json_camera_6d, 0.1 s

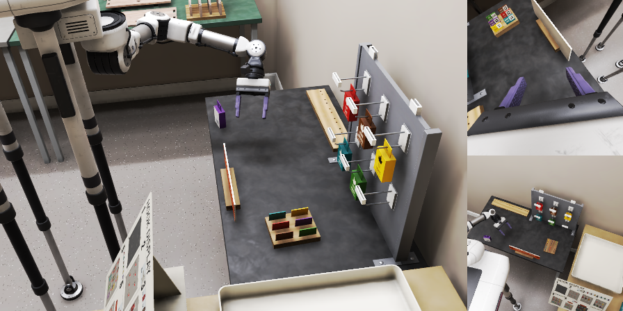R 59 -140 1628, -9 99 -11, -98 -7 19, 80. Base. Camera 1769, -5 -78 -62
{"arm": {"position": [0.059, -0.140, 1.628], "rotation": [-0.181, -0.126, -0.975, -0.979, -0.071, 0.191], "gripper": 0.080}, "base": [0.000, 0.000, 0.000]}

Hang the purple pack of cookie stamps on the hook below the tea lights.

{"arm": {"position": [0.035, -0.168, 1.659], "rotation": [-0.287, -0.120, -0.950, -0.935, -0.183, 0.305], "gripper": 0.080}, "base": [0.000, 0.000, 0.000]}
